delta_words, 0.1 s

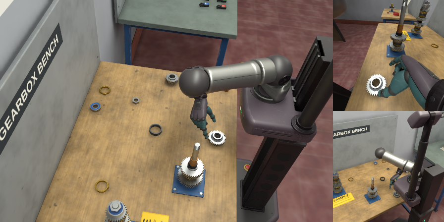R 263 1146 889, 48 84 -23, -43 0 -90, 59, tips 15 -4 124, 15 97 126, 6 44 74, -10 40 66, -21 39 60. Base. Camera 1236, 5 76 65, 100 -6 0

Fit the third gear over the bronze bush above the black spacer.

R right 15 down 24 away 8 ccw 2t500500500m500500500r500500500l500500500
